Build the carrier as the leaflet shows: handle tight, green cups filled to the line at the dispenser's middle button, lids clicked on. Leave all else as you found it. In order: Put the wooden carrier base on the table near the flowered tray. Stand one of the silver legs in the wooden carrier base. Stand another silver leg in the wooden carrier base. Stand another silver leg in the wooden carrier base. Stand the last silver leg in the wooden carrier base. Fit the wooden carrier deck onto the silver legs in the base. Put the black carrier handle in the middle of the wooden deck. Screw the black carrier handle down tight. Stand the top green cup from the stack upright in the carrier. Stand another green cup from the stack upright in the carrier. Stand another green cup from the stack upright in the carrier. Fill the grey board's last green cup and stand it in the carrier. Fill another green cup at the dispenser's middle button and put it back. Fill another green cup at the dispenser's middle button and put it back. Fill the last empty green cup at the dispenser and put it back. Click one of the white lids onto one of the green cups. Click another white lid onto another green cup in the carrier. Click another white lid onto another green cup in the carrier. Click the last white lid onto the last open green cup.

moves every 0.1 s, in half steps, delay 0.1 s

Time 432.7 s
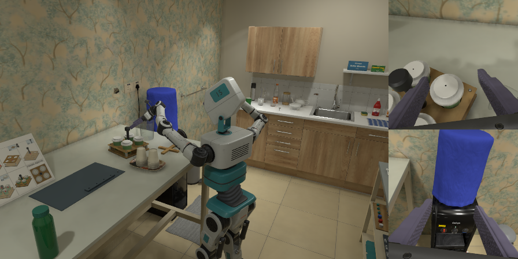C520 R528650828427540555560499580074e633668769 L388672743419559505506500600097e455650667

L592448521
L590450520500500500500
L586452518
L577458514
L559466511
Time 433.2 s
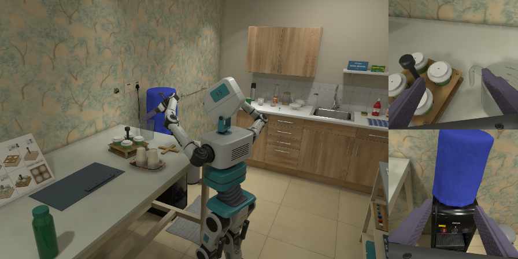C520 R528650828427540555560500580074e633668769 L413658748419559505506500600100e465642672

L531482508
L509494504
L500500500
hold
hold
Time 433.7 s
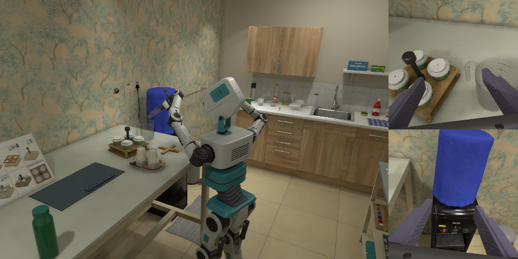C520 R528650828427540555560500580074e633668769 L419655749419559505506500600100e471640675

hold
hold
hold
hold
hold
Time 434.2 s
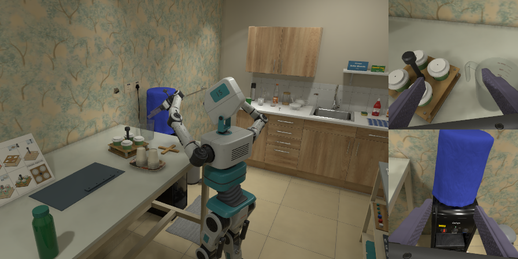C520 R528650828427540555560500580074e633668769 L419655749419559505506500600100e471640675

hold
hold
hold
hold
hold
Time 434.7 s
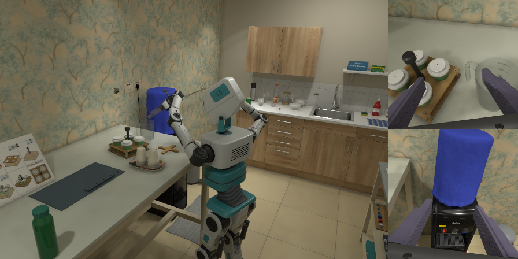C520 R528650828427540555560500580074e633668769 L419655749419559505506500600100e471640675

hold
hold
hold
hold
hold
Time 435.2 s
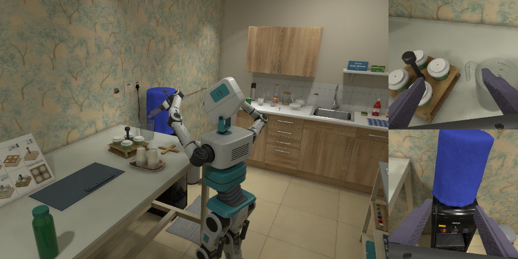C520 R528650828427540555560500580074e633668769 L419655749419559505506500600100e471640675

done
